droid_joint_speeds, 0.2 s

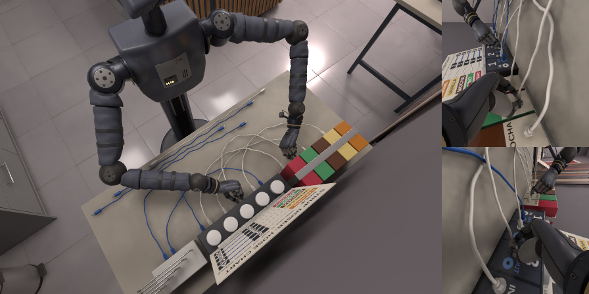R joints 53 31 -80 88 45 -21 -47, 600 -10 916, 75 10 -66, -12 99 0, 1, tips 18 38 123, 16 61 125, 7 45 63, -11 43 56, -22 42 51. L joints 61 68 -99 94 9 7 -1, 565 315 915, 76 7 -64, -10 99 -1, 1, tips 18 -37 123, 16 -60 125, 7 -45 63, -10 -43 56, -22 -42 51. Torso joints 798. Base. Camera 718 -151 1937, -34 18 -92, 52 85 -2

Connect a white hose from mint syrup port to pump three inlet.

[0.06, -0.02, -0.05, -0.07, 0.10, 0.04, -0.06, 1.00, 0.000, 0.025, -0.016, 0.005, -0.023, -0.018, 0.000, 0.000, 0.000, 0.001, 0.000, -0.005, 0.000, 0.000, 0.000, 0.06, -0.05, -0.06, -0.08, -0.01, 0.04, 0.04, 1.00, 0.000, 0.000, 0.000, 0.000, 0.000, 0.000, 0.000, 0.000, 0.000, 0.000, 0.000, 0.000, 0.000, 0.000, 0.000, 0.000, -0.002, 0.000, 0.00]
